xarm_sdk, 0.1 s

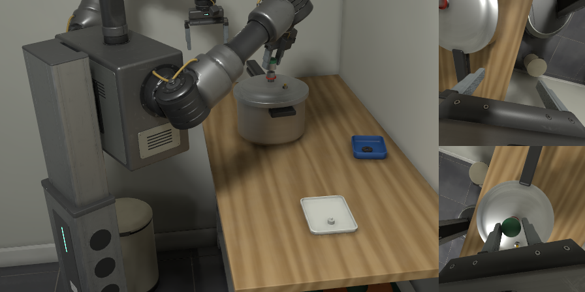R 600 39 1069, -2 34 -94, 100 5 0, 43. L 490 232 1109, 0 0 -100, -87 49 0, 110. Base. Camera -587 -1302 1702, 52 72 -46, 80 -60 -4
right.set_servo_cartesian([600.4, 38.8, 1068.8, 179.8, -20.1, 93.2])
right.set_gripper_position(330)
left.set_servo_cartesian([490.5, 232.1, 1109.1, -180.0, 0.0, -119.5])
left.set_gripper_position(849)
base.move(0.0, 0.0, 0.0)

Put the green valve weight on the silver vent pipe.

right.set_servo_cartesian([600.1, 39.0, 1068.6, 179.8, -20.1, 93.2])
right.set_gripper_position(466)
left.set_servo_cartesian([490.2, 232.2, 1109.2, -180.0, 0.0, -119.5])
